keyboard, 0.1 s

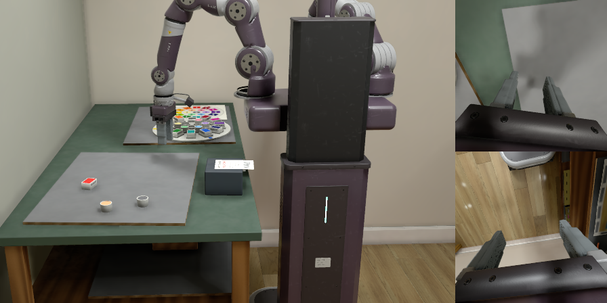R 294 560 2069, 0 100 0, -100 0 -4, 94. L -214 562 1797, 0 100 2, -29 1 -96, 44. Base. Camera 637, 0 32 95, 100 0 0

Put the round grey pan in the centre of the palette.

L> a6 s24 e1
